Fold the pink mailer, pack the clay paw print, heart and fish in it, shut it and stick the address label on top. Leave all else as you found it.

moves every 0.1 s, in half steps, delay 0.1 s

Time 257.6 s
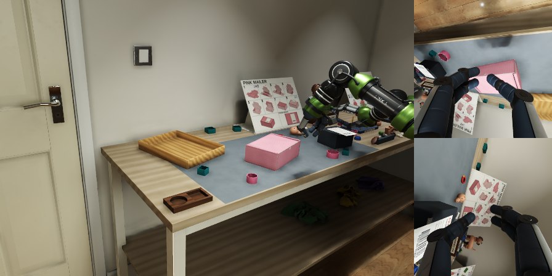C519 R650584568436518575465407492026t500477645i512521646m488521647e753558480 L594582499508588547408525471012t500515645i512486646m488486646e659559416

R612592487445554527500
R614596470453546517500
R586572471467532509500
R549542481
hold
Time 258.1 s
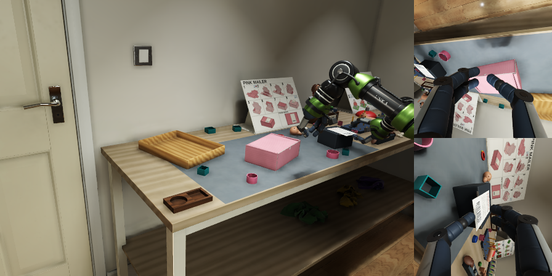C519 R671601566458535583483406531026t500477645i512521646m488521647e760557474 L594582499508588547407524471012t500515645i512486646m488486646e659559416

hold
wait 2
R501498498500500500500
hold
hold
R500498500
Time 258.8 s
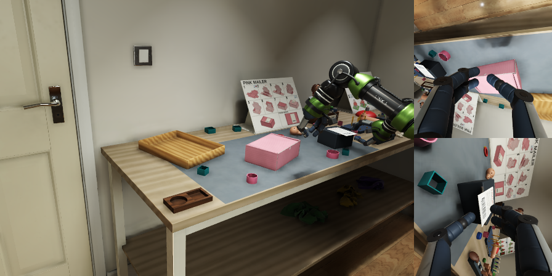C519 R672602566459537583484407533026t500477645i512521646m488521647e760557473 L594582499508588547408524471012t500515645i512486646m488486646e659559416

hold
hold
R500508506
R497516513
R493518522
R490512525
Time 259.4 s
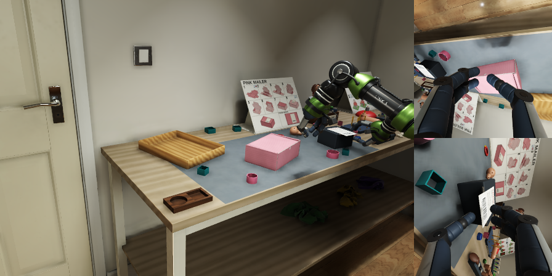C519 R671603567459537583484407533026t500477645i512521646m488521647e759557474 L594582499508588547408524471012t500515645i512486646m488486646e659559416

R489508528
R489504528
R491502521
hold
hold
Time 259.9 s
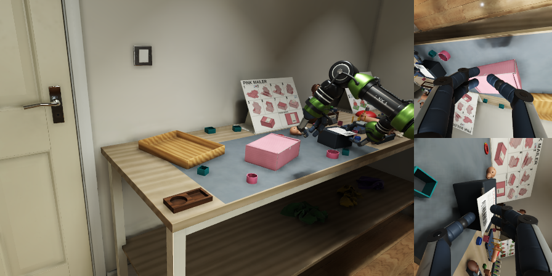C519 R669605573459537583484407533026t500477645i512521646m488521647e755558476 L594582499508588547408525471012t500515645i512486646m488486646e659559416

hold
hold
Rt500505500i500495500m500495500
hold
Ri500495500m500494500
Rt500505500i500495500m500494500
